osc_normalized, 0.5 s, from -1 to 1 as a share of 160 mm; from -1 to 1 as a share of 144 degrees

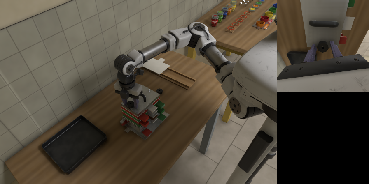R 606 273 159, -1 0 -100, -89 -45 1, 46. Base. Camera 53 582 856, 60 -39 -70, -60 -80 -7

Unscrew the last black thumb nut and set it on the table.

[0.001, 0.001, -0.002, -0.004, -0.002, -0.420, 0.16, 0.000, 0.000, 0.000]
